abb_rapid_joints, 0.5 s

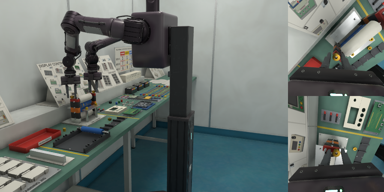R joints 92 24 -110 85 -71 4 46, 517 -111 181, 0 0 -100, -97 -26 0, 32. L joints 101 9 -127 73 -59 20 -73, 557 68 181, 0 0 -100, -76 -64 0, 32. Torso joints 852. Base. Camera -420 1302 525, 37 -90 -22, -93 -38 -1
T_ROB_R: MoveAbsJ [92.3,24.2,-109.9,84.6,-71.1,3.6,45.7], vmax, fine, tool0;
T_ROB_R: g_MoveTo 32.2;
T_ROB_L: MoveAbsJ [100.6,8.5,-126.9,72.8,-58.5,19.8,-73.4], vmax, fine, tool0;
T_ROB_L: g_MoveTo 32.2;
Set_torso [852.1];
Set_base [0.0,0.0,0.0];

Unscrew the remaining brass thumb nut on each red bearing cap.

T_ROB_R: MoveAbsJ [92.0,24.2,-109.7,84.4,-71.3,3.5,109.6], vmax, fine, tool0;
T_ROB_L: MoveAbsJ [102.4,7.2,-130.6,73.8,-55.0,21.9,-135.2], vmax, fine, tool0;
Set_base [-0.1,0.0,0.0];
